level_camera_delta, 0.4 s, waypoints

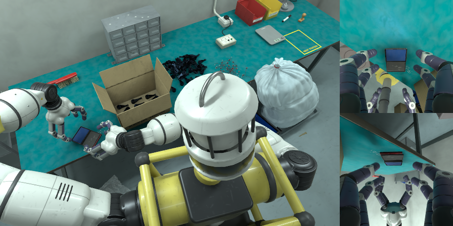R -425 1137 543, -75 59 30, -37 0 -93, 107, tips 29 -66 234, 29 66 235, -29 66 234, -29 -65 234. L -588 1131 627, 0 100 1, 36 -1 93, 127, tips 29 76 234, 29 -76 235, -29 -76 235, -29 76 235. Camera 1252, -1 84 54, 100 1 0

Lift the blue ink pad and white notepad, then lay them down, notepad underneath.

R500500500500500500500t500500500i500500500m500501500r500500500 L498494500499500500499t500500500i500500500m500500500r500500500
